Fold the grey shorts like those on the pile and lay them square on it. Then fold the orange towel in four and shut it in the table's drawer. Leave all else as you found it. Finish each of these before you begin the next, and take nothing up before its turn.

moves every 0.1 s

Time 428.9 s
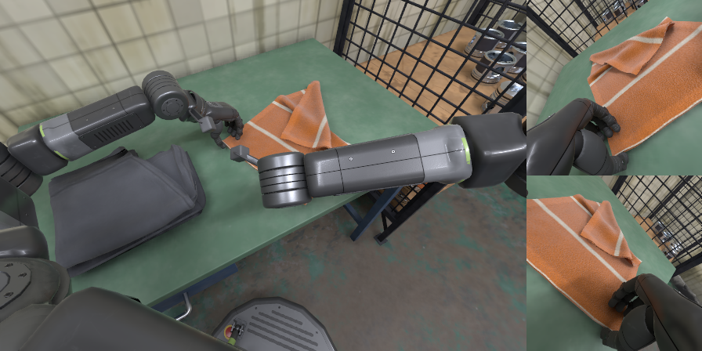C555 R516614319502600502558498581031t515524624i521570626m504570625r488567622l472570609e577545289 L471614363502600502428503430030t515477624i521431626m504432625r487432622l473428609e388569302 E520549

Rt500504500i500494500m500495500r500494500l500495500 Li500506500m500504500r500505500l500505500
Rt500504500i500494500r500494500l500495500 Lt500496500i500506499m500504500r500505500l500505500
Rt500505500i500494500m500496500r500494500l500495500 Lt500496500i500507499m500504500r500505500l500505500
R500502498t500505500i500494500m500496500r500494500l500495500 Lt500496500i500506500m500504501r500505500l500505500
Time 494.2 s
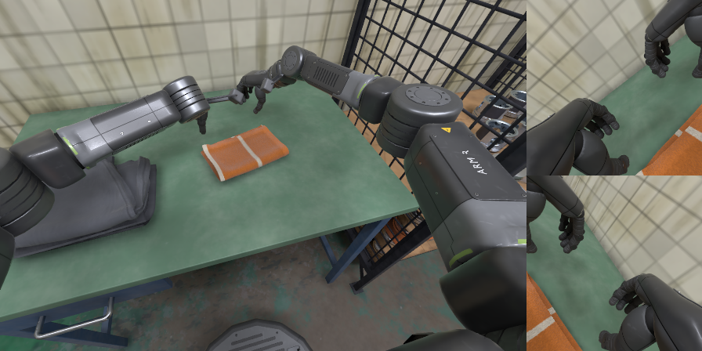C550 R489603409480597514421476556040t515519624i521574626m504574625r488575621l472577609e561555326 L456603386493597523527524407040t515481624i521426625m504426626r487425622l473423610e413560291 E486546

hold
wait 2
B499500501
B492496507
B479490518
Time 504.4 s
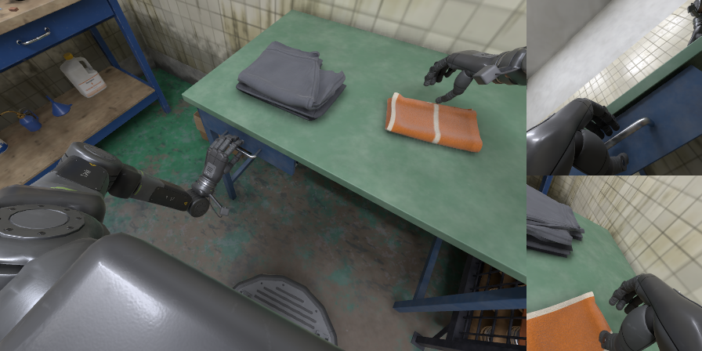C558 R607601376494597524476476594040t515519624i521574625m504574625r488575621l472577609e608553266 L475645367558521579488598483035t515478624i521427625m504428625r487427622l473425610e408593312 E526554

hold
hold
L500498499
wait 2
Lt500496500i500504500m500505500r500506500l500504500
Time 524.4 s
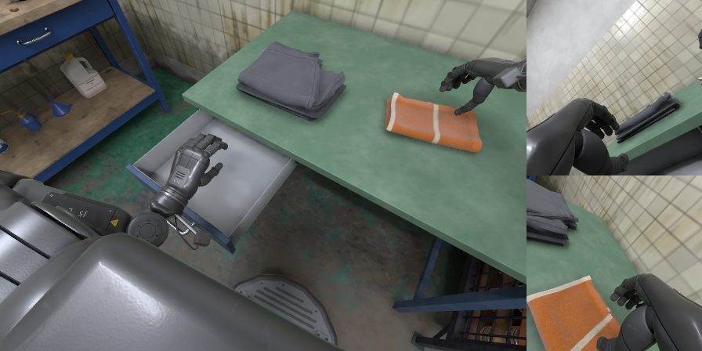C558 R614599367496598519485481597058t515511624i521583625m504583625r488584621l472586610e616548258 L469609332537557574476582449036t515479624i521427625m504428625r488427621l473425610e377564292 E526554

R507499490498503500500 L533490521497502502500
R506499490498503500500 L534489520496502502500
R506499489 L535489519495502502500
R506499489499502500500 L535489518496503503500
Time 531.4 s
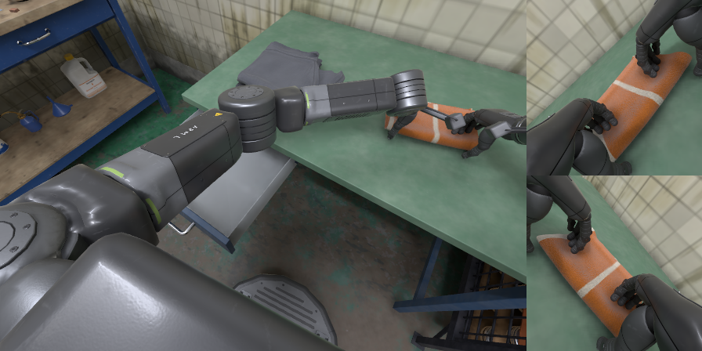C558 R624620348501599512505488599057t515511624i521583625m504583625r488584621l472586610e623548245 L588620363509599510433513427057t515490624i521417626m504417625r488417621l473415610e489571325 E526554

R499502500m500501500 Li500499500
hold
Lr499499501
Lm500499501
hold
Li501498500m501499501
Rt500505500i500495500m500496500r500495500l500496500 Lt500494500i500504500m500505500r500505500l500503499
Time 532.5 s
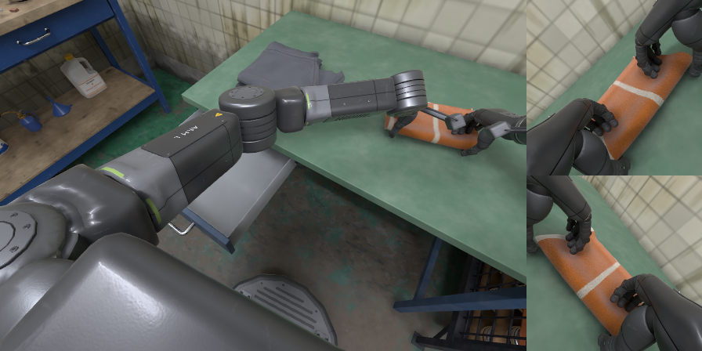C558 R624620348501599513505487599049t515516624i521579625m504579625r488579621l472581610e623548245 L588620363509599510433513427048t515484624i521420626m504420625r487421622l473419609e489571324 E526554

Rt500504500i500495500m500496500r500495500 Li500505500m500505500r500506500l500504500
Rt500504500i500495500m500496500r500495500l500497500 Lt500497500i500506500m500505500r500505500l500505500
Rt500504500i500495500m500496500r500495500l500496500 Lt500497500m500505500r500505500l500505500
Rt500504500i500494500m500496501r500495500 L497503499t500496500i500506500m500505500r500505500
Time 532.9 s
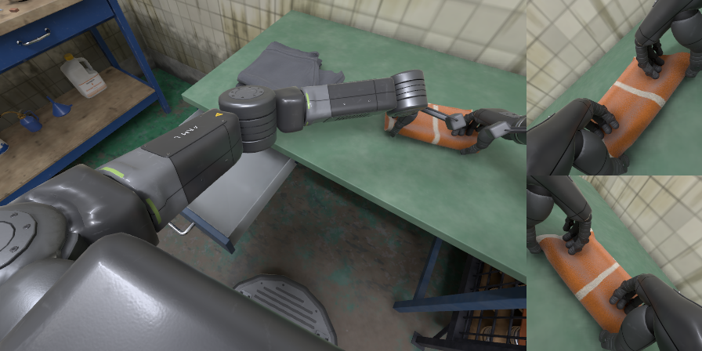C558 R624620348501599513505487599042t515520624i521576626m504576625r488574622l472578610e623548245 L588620363509599510433513427042t515481624i521424626m504424625r487426622l473425609e489571324 E526554

Rt500504500i500494500m500496501r500495500l500496500 Lt500496500i500506500m500505500r500505500l500505500
Rt500504500i500494500m500495500r500495500l500496500 Lt500496500i500507500m500506500r500505500l500505500
Rt500504500i500493500m500494500r500495500l500496500 Lt500496500i500507499r500505500l500505500
Rt500504500i500492500m500494500r500495500l500495500 L497504500t500496500i500508499m500506500r500505500l500505500
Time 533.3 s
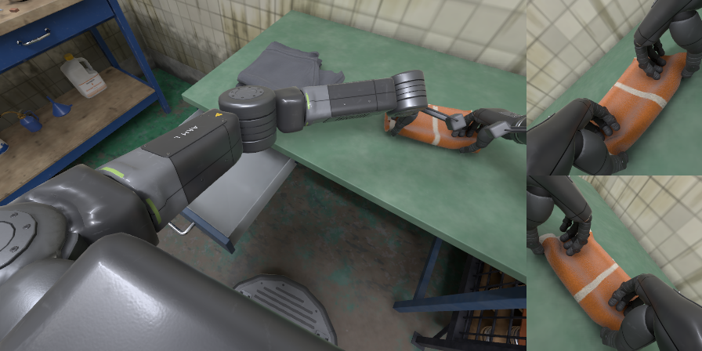C558 R624619349500599513504487599033t515524624i522572626m504572625r488569622l472572610e623548245 L589619363509599510433514427034t515477624i521428626m504428626r487432622l473431609e490571324 E526554

R500504498t500504500i499492499m500495500r500495500l500495500 Lt500496500i500508499m500506499r500506500l500505500
R500504497t499504500i499491499m500494500r500494500l501494500 Lt499496500m500506500r500506500l500505500
Rt499505500i499491499m500494500r500494500l501494500 Lt499495500i500501500m500506500r500506500l500505500
Rt499505500m500494500r500494500l500494500 Lt499495500m500505500r501506499l500505500
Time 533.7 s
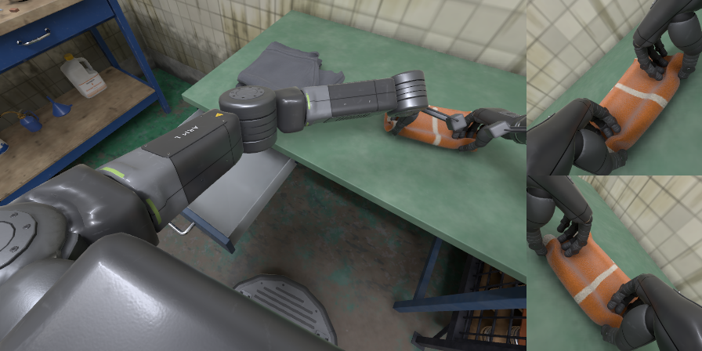C558 R624619349500599513504487599023t516528625i521565626m504567626r488563622l473565610e623548245 L589619363510599510433514427025t515472625i522432626m504433626r487438622l473438609e490571324 E526554

Rt499505500i500492499m500493499r500494499l500494500 L496504501t500495500m500501500r501507499l500505500
Rt499505500i500497499m500493499r500493499l500494500 L496504501t500494499m500501499r500507499l500505500
Rt499506499r500493499l500494500 Lt499494499l500505500
Rt499506499m499497499l500494500 Lt499494499r500506500l500505500
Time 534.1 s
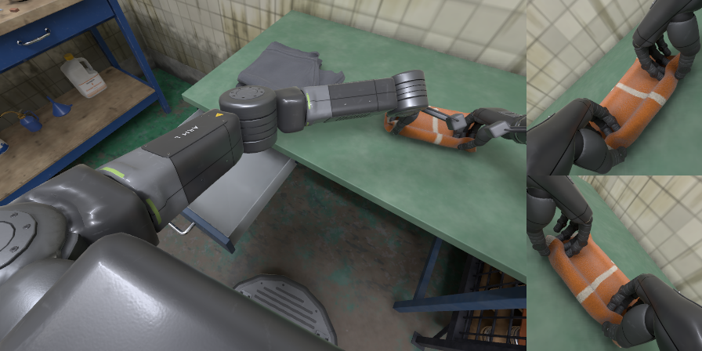C558 R624619349500599513504487599015t516533625i521562626m505563626r487556622l472558610e623548245 L589619363509599510433514427021t516468625i522431626m504433625r487443622l472444609e490571324 E526554

Rt499506499m499499499r500494500l500494500 Lt499495500m500501500r501506500l500505500
Rr500494500l500494500 L496503501t499495500r501507499l500505500
R501504497t500506500r500493499l500495499 Lt499494500r501503499l500504500
Rt500503499r500502499l500500499 L496504501t499493499
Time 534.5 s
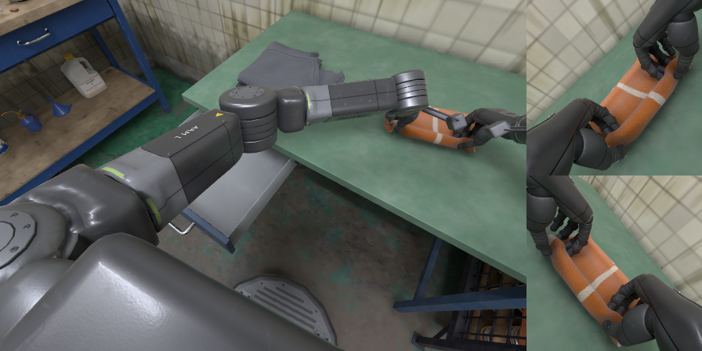C558 R624619349500599513504487599013t515535625i521563626m504562625r487554623l472551610e623548245 L589619363509599510433514427019t516466625i522430626m504432625r487446623l472449609e490571324 E526554

Rt501517494i499490497m500495499l501507500 L496504501499499501500t499492499
Rt503531486i499482494m501491497r501502499 Lt499494499i499503500m500501500r500500499l500499500
Rt505539479i499477491m501488495r501500499 Lt500483494i499511498m500505499r500494499l500486500
Rr501496498 Lt502469486i499519495m500510497
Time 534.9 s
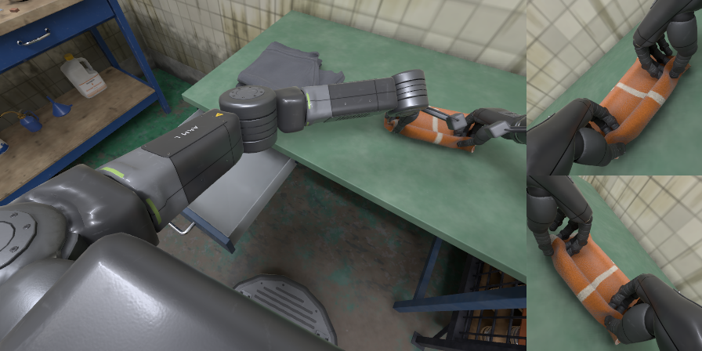C558 R624619349500599513504487599006t516541623i521562626m504562625r487556622l473557610e623548245 L589619363509599510433513427017t517463626i521430626m504432626r487444623l472450609e490571325 E526554

Rt504532481r501495498 Lt504460477i499525491m500514495r500496499l500490500
Lt503465480i499523492
Lr500504499
L496503501t503468481m501512496r501504499
hold
Rl500499500 L496504501r500502499
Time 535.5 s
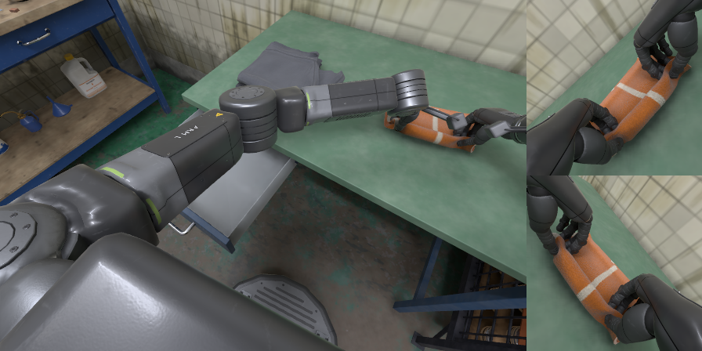C558 R624619349500599513504487599004t517543623i522562626m504562625r488554621l473557610e623548245 L589619363509599510433513427006t517454623i522433626m504433625r488441621l472438609e490571324 E526554

R500503497i498478491
Lr500503499
Rt503532482
R500504498
Lr500502499
Ri496478491m500488496
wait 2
Lr501503499
Ri497477491
hold
Rt503533481
hold
Rl500499500
hold
R500503498 L496503501
R500501498 L496501502
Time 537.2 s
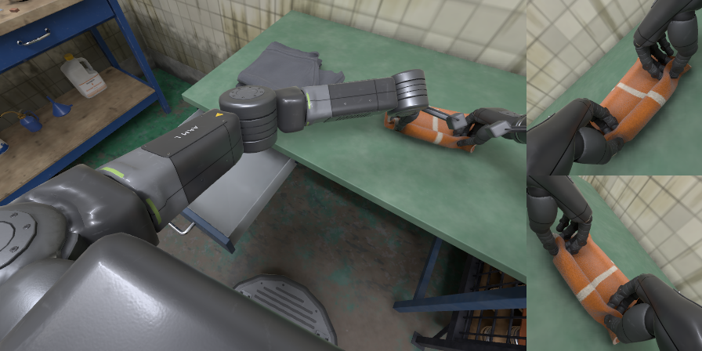C558 R624619349500599513504487599003t517542623i523561626m504561625r488553621l473556610e623548245 L589619363509599510433513427006t518454623i522433626m504433625r488442621l472438609e490571324 E526554

R500497498 L496497502499499502500e502492501
R500491499 L497491503e503485503
R501485500 L497485504499499502500e503480504
R500482501499500499500m501488495r500497499 L497481504e503479504
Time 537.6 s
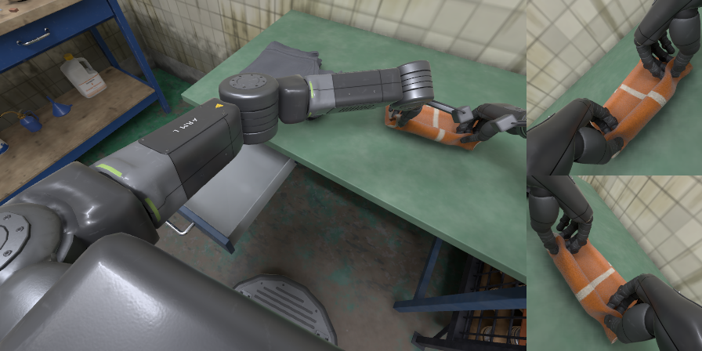C558 R624615349500599512504488599003t517542623i523561626m504560625r488552621l473555610e623546244 L588615363507599508433511426006t518454623i522433626m505434625r488442621l472438609e490566325 E526554

R500479501 L498478504e503482502
R500479501499500500500 L498479504e503486501
R501479501m500489495r500498499 L499479504
R501480502499500500500r500498499 L499479504499500501500
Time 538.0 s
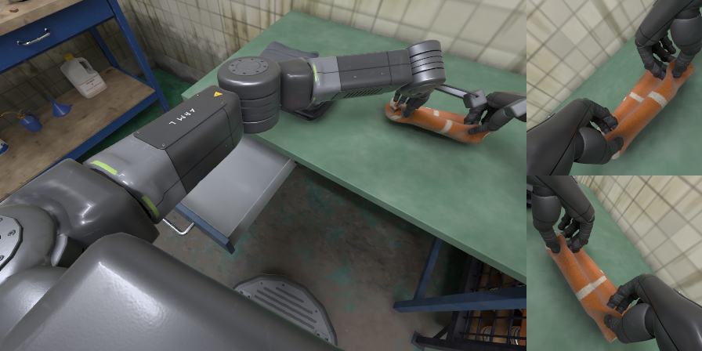C558 R624608350500599511504489599003t518542623i523561626m504560625r488551620l473555610e623543244 L589608365507599508433511426005t518454623i522433626m505434625r488442621l472438609e491560326 E526554

R501480502 L499480503
R500480501 L498479503
R500479501 L498479502
R499478501 L498479502
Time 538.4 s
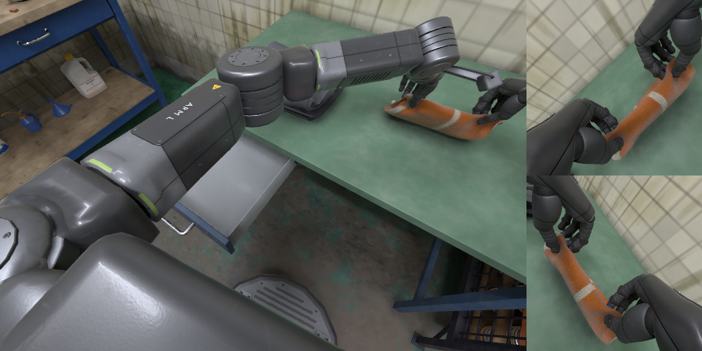C558 R625600350500599510504490599003t518542623i523561626m504560625r488551620l473555610e622541244 L589600365506600507433509426005t518454623i522433626m505434625r488442621l472438609e492557326 E526554

R499479500499500500500 L498479502e503485500
R499479499 L498479501e503481500
R499479499 L498478500e502483500
R499480498 L497480498499499500500e502488500
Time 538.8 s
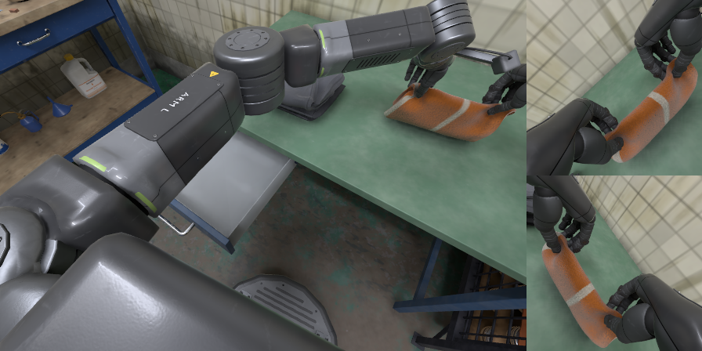C558 R625593350500600509504491599003t518542623i523561626m504560625r488551620l473555610e622537244 L589593366506600507433509426005t518454623i522433626m505434625r488442621l472438609e492550326 E526554

R498481496 L496481497
R497480495499500499500e499488498 L496480496
R497480494 L496480495500500501500
R496480494 L496480495
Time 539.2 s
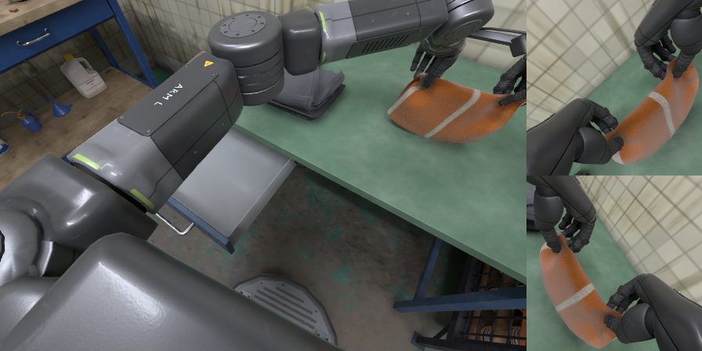C558 R624585349501600509504491600003t518542623i523561626m504560625r488551620l473555610e622533243 L588585364505600506433508426005t518454623i522433626m505434625r488442621l472438609e491546327 E526554

R497481493 L496481494
R497481493 L496481493
R496481493499500500500 L495481493e498487501
R496482492 L495482493e498486500
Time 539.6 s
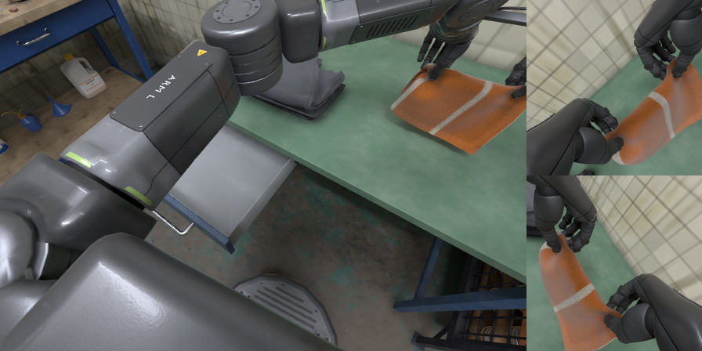C558 R623578346501600508504492600003t518542623i523560626m504560625r488551620l473555610e622530240 L587578361505600506433508426005t518454623i522433626m505434625r488442621l472438609e490542327 E526554

R496482492 L495483493
R496485493 L496485494
R497490495 L496490495
L497494498499500500500
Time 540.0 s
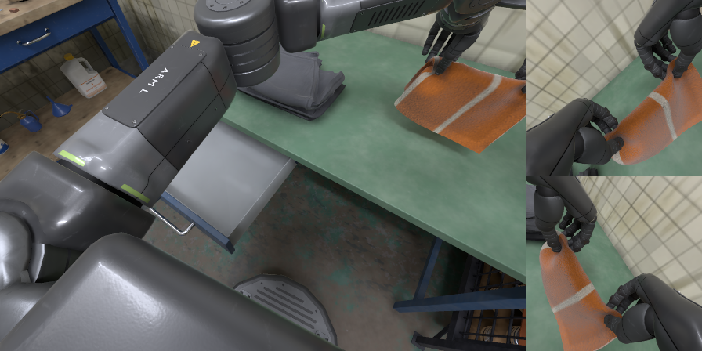C558 R622573344501600508504492600003t518542623i523560626m504560625r488551620l473555610e623528238 L587573359505600506433508426005t518454623i522433626m505434625r488442621l472438609e489538327 E526554

R499497499
hold
hold
L498499499
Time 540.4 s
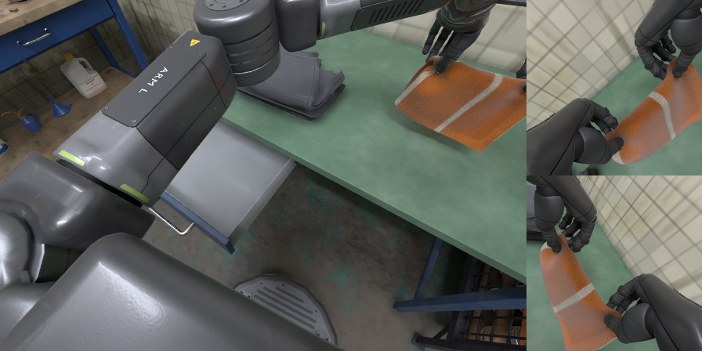C558 R622573344501600508504492600003t518542623i523560626m504560625r488551620l473555610e623528238 L587573359505600505433507426005t518454623i522433626m505434625r488442621l472438609e489538327 E526554

hold
hold
hold
hold
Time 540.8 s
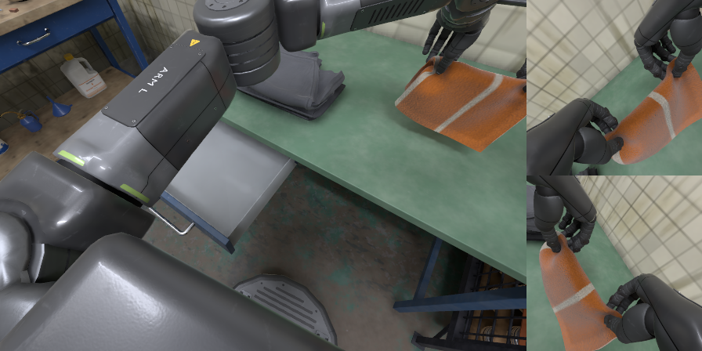C558 R622573344501600508504492600003t518542623i523560626m504560625r488551620l473555610e623528238 L587573359505600505433507426005t518454623i522433626m505434625r488442621l472438609e489538327 E526554

hold
hold
hold
hold
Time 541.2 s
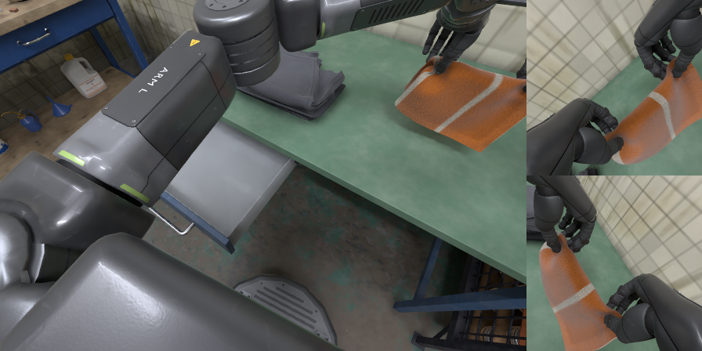C558 R622573344501600508504492600003t518542623i523560626m504560625r488551620l473555610e623528238 L587573359505600505433507426005t518454623i522433626m505434625r488442621l472438609e489538327 E526554

hold
B499501500
B495506498
B487516494
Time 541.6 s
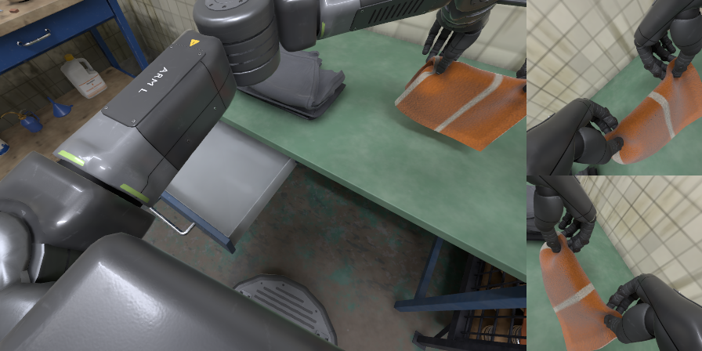C558 R622573344500600508504492600003t518542623i523560626m504560625r488551620l473555610e622528238 L586573359505600505433507426005t518454623i522433626m505434625r488442621l472438609e488538327 E526554

B477528490
B469538486
B464544484
B461548482
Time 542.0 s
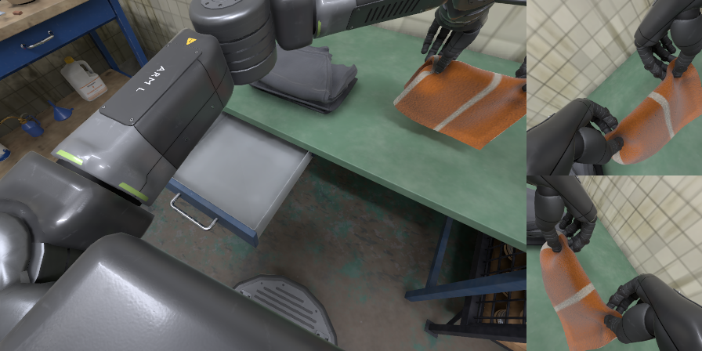C558 R621572344501600508504492600003t518542623i523560626m504560625r488551620l473555610e626527239 L586572359505600506433508426005t518454623i522433626m505434625r488442621l472438609e490538329 E526554

B462547483
B465543483
B471535486
B478527490
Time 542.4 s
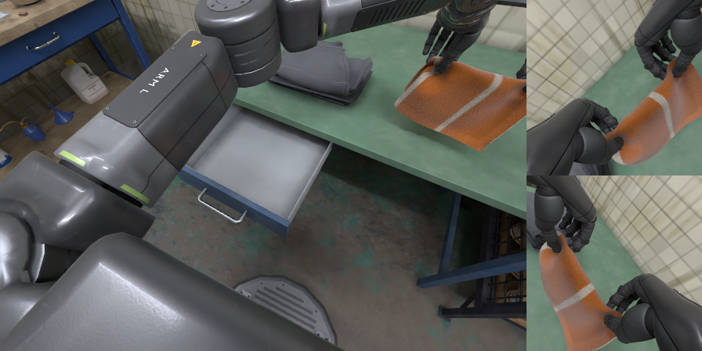C558 R622573344501600508504492600003t517542623i523560626m504560625r488551620l473555610e626528239 L587573359505600505433508426005t518454623i522433626m505434625r488442621l472438609e492538328 E526554

B487515494
B495508497
B498511497
B498524495
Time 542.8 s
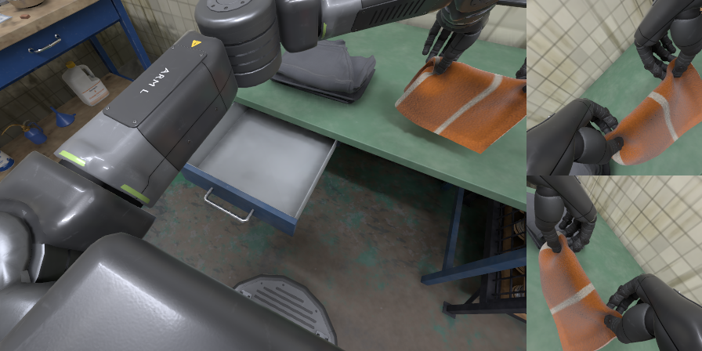C558 R622574344500600508504492600003t517542623i523560626m504560625r488551620l473555610e622528239 L586574359504600505433507426005t518454623i522433626m505434625r488442621l472438609e489538327 E526554

L495498500500500500500 B495539492
B493551490
L490495501 B492560488
B492564487
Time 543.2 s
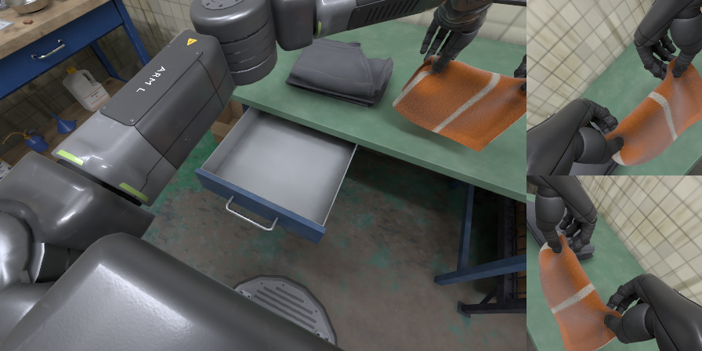C558 R621573344501600508504492600003t517542623i523560626m504560625r488551620l473555610e622527238 L585573360505600506433507426005t518454623i522433626m504434625r488443621l472438609e488538328 E526554

B492563486
B492559487
B493552488
B494541491
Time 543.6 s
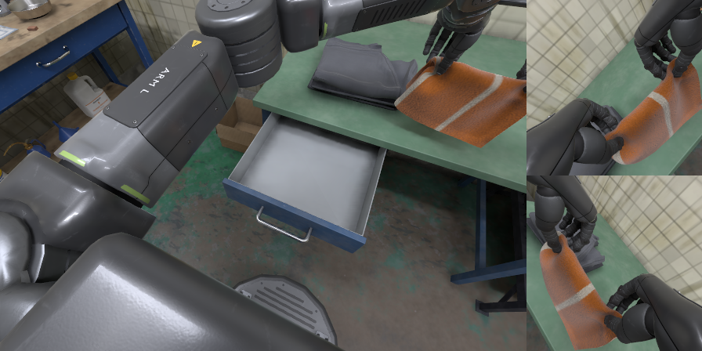C558 R622573344501600508504492600003t517542623i523560626m504560625r488551620l473555610e626528237 L587573359505600505433507426005t518454623i522433626m504434625r488443621l472438609e493538326 E526554

B496529494
B498514497
hold
hold
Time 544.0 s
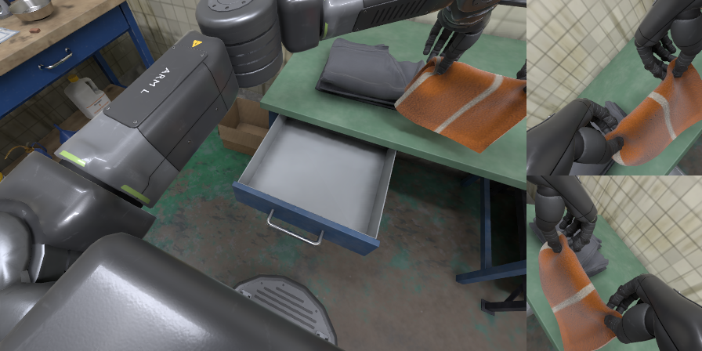C558 R623573344501600508504492600003t517542623i523560626m504560625r488551620l473555610e624528238 L587573359505600505433507426005t518454623i522433626m504434625r488443621l472438609e491538327 E526554

hold
hold
hold
hold
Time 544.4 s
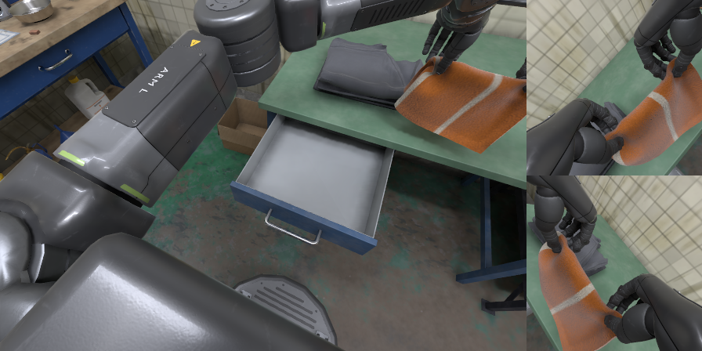C558 R622573344501600508504492600003t517542623i523560626m504560625r488551620l473555610e623528238 L587573359505600506433507426005t518454623i522433626m504434625r488443621l472438609e490538327 E526554

hold
hold
R499499499
E498500
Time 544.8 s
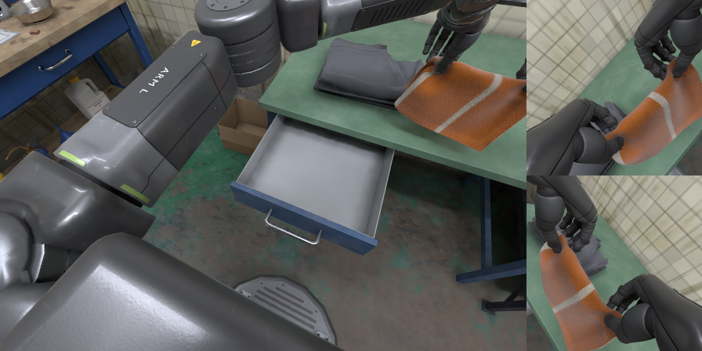C558 R622573344501600508504492600003t517542623i523560626m504560625r488551620l473555610e623528238 L587573359505600505433507426005t518454623i522433626m504434625r488443621l472438609e490538327 E526554

E482500
E455500
E430500
E423500
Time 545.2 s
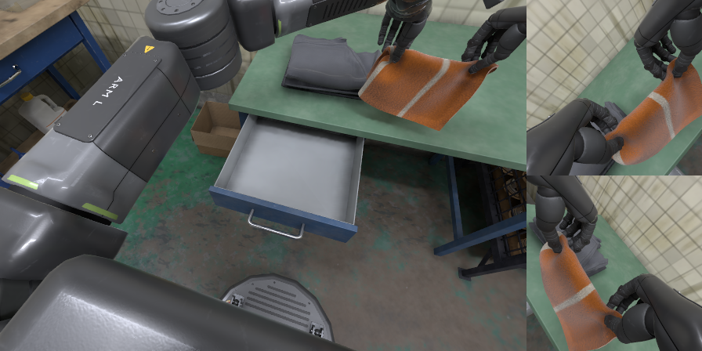C559 R605573360500600508490492599003t517542623i523560626m504560625r488551620l473555610e621528255 L568573370504600506444507417005t518454623i522433626m504434625r488443621l472438609e476538325 E518554

E440500
hold
hold
hold
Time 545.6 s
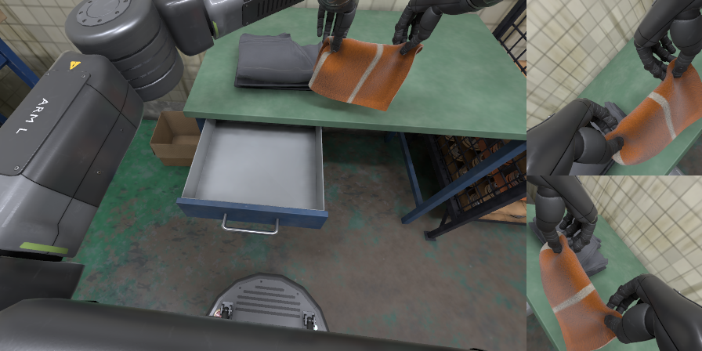C559 R577573379498600508470492595003t517542623i523560626m504560625r488551620l473555610e614527280 L538573381503600507462507408005t518454623i522433626m504434625r488443621l472438609e458538318 E506554

hold
hold
hold
hold
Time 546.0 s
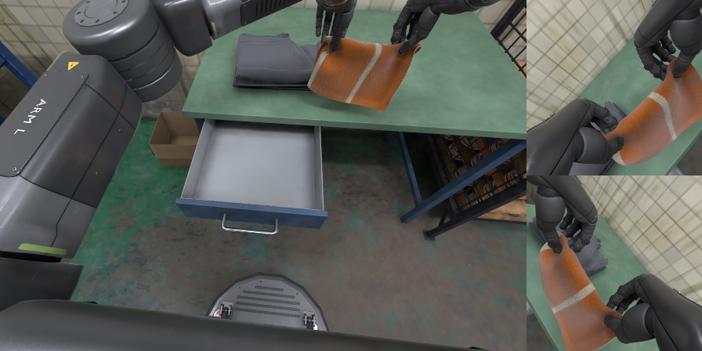C559 R576573379498600508470492595003t517542623i523560626m504560625r488551620l473555610e613527280 L538573382503600507462507408005t518454623i522433626m504434625r488443621l472438609e458538318 E506554

hold
hold
hold
hold
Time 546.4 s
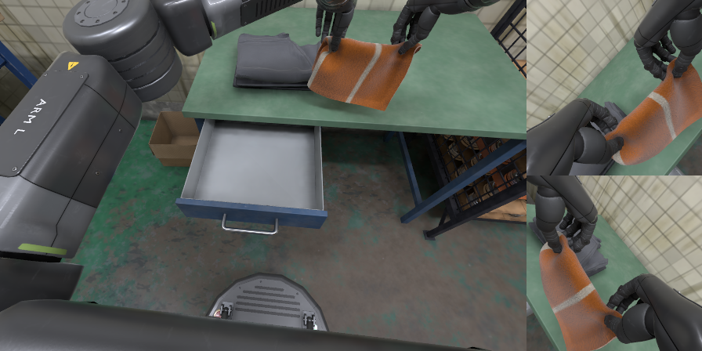C559 R576573379498600508470492595003t517542623i523560626m504560625r488551620l473555610e613527280 L538573382503600507462507408005t518454623i522433626m504434625r488443621l472438609e458538318 E506554

hold
hold
hold
hold
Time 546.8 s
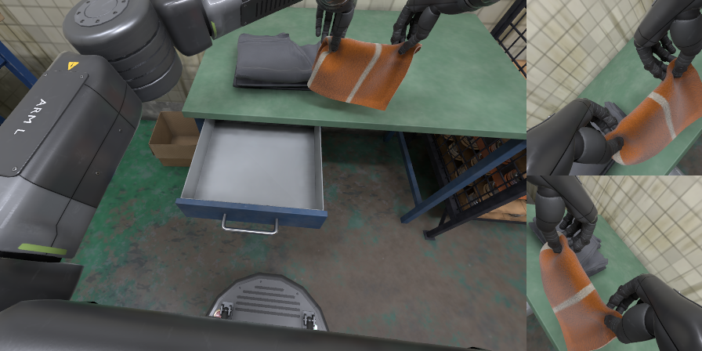C559 R576573379498600508470492595003t517542623i523560626m504560625r488551620l473555610e613527280 L538573382503600507462507408005t518454623i522433626m504434625r488443621l472438609e458538318 E506554

hold
hold
hold
hold
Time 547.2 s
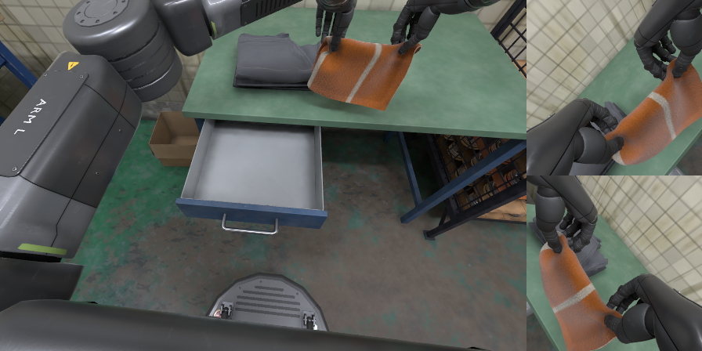C559 R576573379498600508470492595003t517542623i523560626m504560625r488551620l473555610e613527280 L538573382503600507462507408005t518454623i522433626m504434625r488443621l472438609e458538318 E506554

R496498497 L495499497
R491498494501501500500 L491499495501501500500
R485498490502501500500 L485499492502501500500
R481498488503502500500 L480498490503502499500
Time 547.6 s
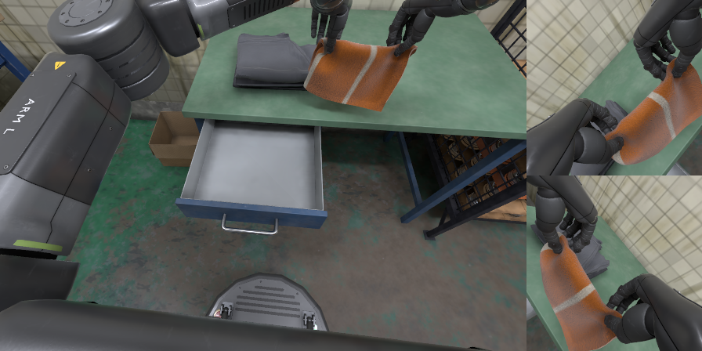C559 R573573377498600509470491595003t517542623i523560626m504560625r488551620l473555610e614527279 L535573380503600508462509408005t518454623i522433626m504434625r488443621l472438609e453538319 E506554

R479498487503502499500 L478498489503502499500
R478499488503502499500 L478499490502502500500
R478499489 L478499490502501500500
R478499489502501500500e498493499 L478499491502501500500
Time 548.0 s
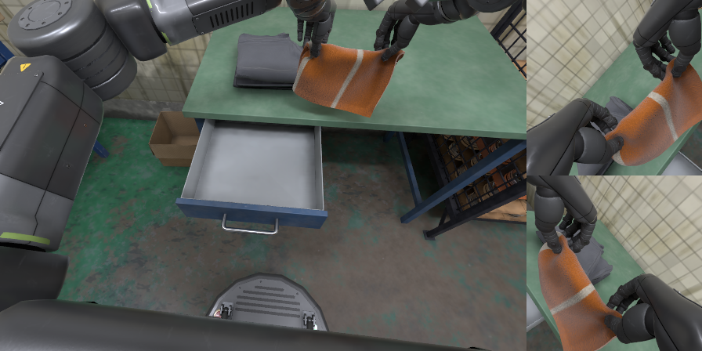C559 R564573373499599513473487595003t517542623i523560626m504560625r488551620l473555610e615525277 L526573376504599513459513410005t518454623i522433626m504434625r488443621l472438609e441539320 E506554

R478499489502502500500e496492501 L478498491502502500500
R477499489502502500500e495492502 L478499491502502500500
R476498490502501500500 L477499491502502500500
R476499491502501500500 L477499491502501500500
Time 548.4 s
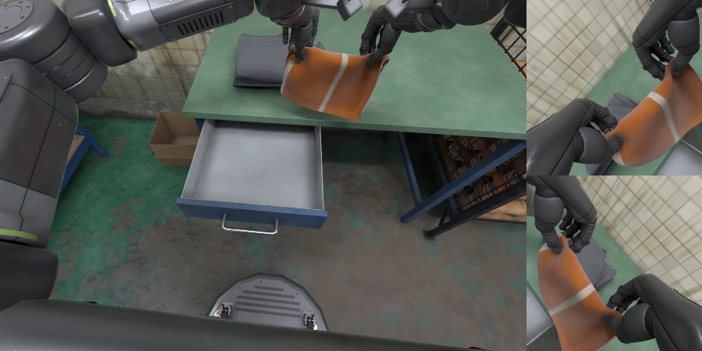C559 R555573369499599516475484595003t517542623i523560626m504560625r488551620l473555610e613522278 L517573373504599515457516411005t518454623i522433626m504434625r488443621l472438609e431540319 E506554

R477499491503501500500 L477499491503501500500e474500495
R477499491503501499500 L477500491503501500500e474498494
R477500491503500499500 L477499492503500500500e476501494
R476500492503500499500 L477500493502500500500e478503494
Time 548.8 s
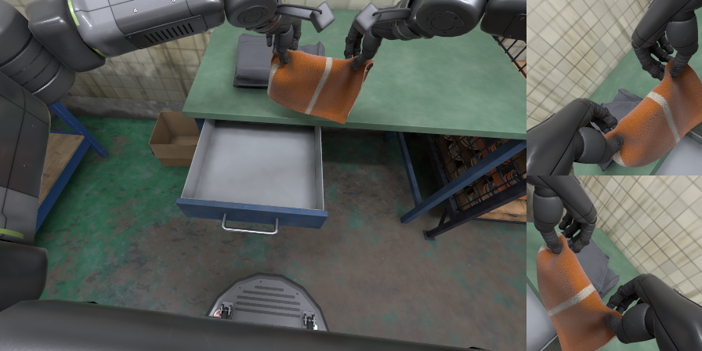C559 R546573366500598520475481595003t517542623i523560626m504560625r488551620l473555610e611520280 L508573370504598520457520412005t518453623i522433626m504434625r488443621l472438609e421540317 E506554

R477501493503500500500 L477501493502500499500e477504493
R477501493503500500500 L477501493502500499500
R477501492 L477501493503500500500
R477501492502500500500 L477502493
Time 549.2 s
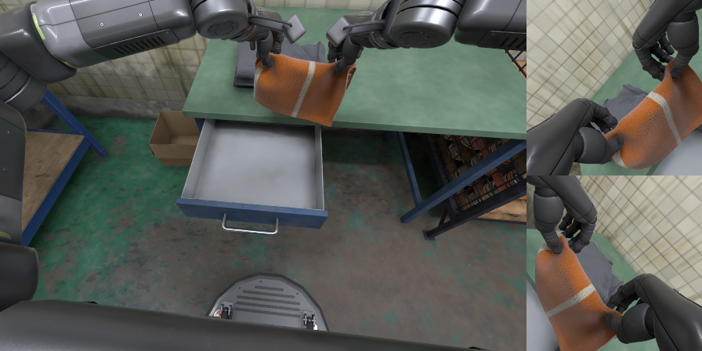C559 R538574364500597523475478594003t517543623i523560626m504560625r488551620l473555610e607519283 L500574368505597523457523413005t518453623i522433626m504434625r488443621l472438609e411541314 E506554

R477502493503500500500 L477502493502500500500
R477503493503500500500e487497510 L477502493502500500500
R477503493503500499500 L477502493503500500500
R478502493503500499500 L477503493503500500500
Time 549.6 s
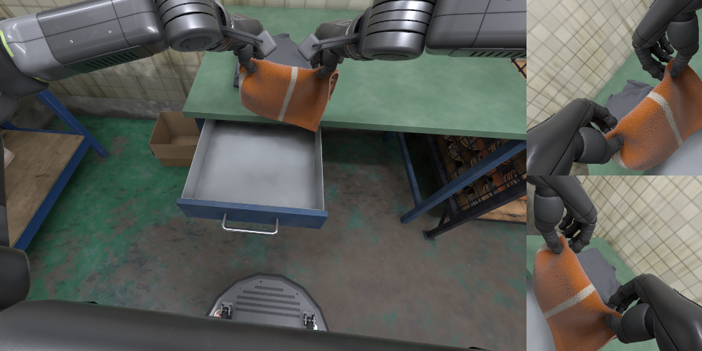C559 R529575362501596527475474593003t517543623i523561626m504560625r488551620l473555610e603519287 L491575366505597526457525413005t518453623i522433626m504434626r488443621l472438609e402543309 E506554

R477504493503500500500 L477504493503500500500
R478504494503500500500 L478504493503500499500
R479506494504500500500 L479505494504500499500
R480508494504500499500 L480508494504500500500m500512495
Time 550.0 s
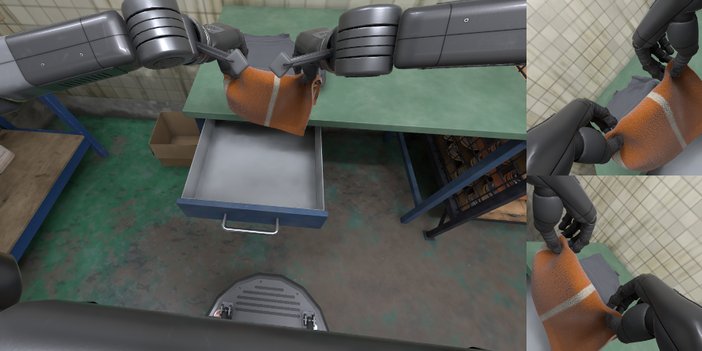C559 R519578359501595532475470592003t517543623i523561626m504560625r488551620l473555610e597520292 L481578363506595531457531415005t518453623i522433626m504434626r488443621l472438609e394546303 E506554

R485513495504500499500 L484513496504500500500e486506488
R490517497503500500500 L489518498503500500500
R495521499502500500500e494512508 L494521499502500500500
R497522500502500500500e493512508 L497522499
